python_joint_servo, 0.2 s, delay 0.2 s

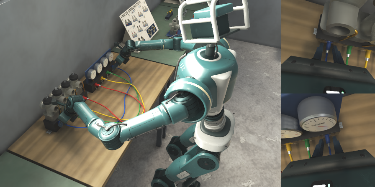R joints 60 41 -65 76 -130 61 -145, 647 -286 48, 54 0 -84, 0 -100 0, 30. L joints 67 42 -75 75 -125 59 -143, 649 283 48, 52 1 -85, 0 -100 -1, 30. Torso joints 395. Base. Camera -90 992 1023, 31 -71 -64, -91 -40 1
right.servo_j([1.051, 0.720, -1.127, 1.325, -2.269, 1.070, -2.534])
right.gripper.move(0.030)
left.servo_j([1.162, 0.727, -1.302, 1.302, -2.187, 1.029, -2.489])
left.gripper.move(0.030)
torso.move(0.395)
base.move(0.000, 0.000, 0.000)

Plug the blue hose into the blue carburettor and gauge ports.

right.servo_j([1.057, 0.736, -1.124, 1.364, -2.267, 1.093, -2.518])
right.gripper.move(0.060)
left.servo_j([1.171, 0.742, -1.300, 1.338, -2.188, 1.051, -2.474])
left.gripper.move(0.060)
